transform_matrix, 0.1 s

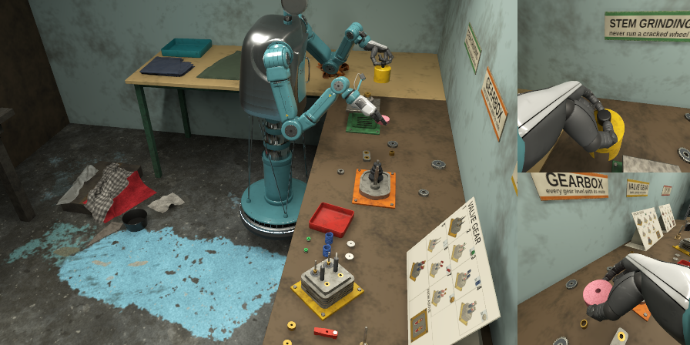R 518 -302 195, 63 31 -71, 43 -90 -1, 34, tips 15 13 124, 14 79 125, 6 45 62. L 513 117 260, 30 -58 -75, -89 -46 0, 11, tips 18 -28 107, 18 -64 108, 6 -45 63. Base. Camera 458 -1972 1086, -23 78 -58, 97 24 -5
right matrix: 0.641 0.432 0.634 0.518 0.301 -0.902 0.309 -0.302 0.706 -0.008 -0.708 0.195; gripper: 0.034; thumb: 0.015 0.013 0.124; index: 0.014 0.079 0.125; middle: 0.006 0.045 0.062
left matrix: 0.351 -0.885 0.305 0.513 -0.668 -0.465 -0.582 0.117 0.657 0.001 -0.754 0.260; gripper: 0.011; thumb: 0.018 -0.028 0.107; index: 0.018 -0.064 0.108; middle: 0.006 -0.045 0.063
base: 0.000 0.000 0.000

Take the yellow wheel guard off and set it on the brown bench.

right matrix: 0.641 0.431 0.635 0.517 0.301 -0.902 0.309 -0.302 0.706 -0.007 -0.708 0.195; gripper: 0.019; thumb: 0.017 0.032 0.121; index: 0.017 0.059 0.121; middle: 0.006 0.045 0.063
left matrix: 0.352 -0.884 0.307 0.526 -0.668 -0.467 -0.580 0.149 0.656 -0.001 -0.755 0.233; gripper: 0.000; thumb: 0.018 -0.038 0.103; index: 0.019 -0.054 0.103
